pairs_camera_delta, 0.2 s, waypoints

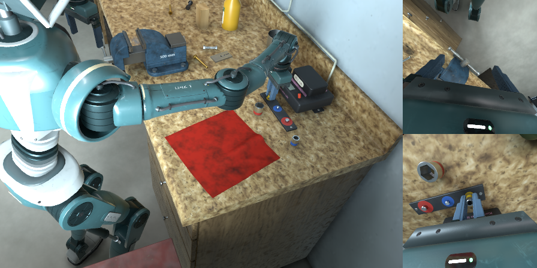R 242 -138 1178, -4 66 75, -32 -72 61, 14. L -368 -314 1086, -5 66 75, -80 -47 36, 110. Base. Camera 1180, 5 -66 -75

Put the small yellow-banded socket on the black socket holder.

R: position x=+0 y=-2 z=-1 rotation rx=+0.2 ry=-0.1 rz=+0.0 grip=-13 | L: position x=+0 y=+0 z=+0 rotation rx=+0.0 ry=+0.0 rz=+0.0 | base forward=+0 left=+0 turn_left=+0.0
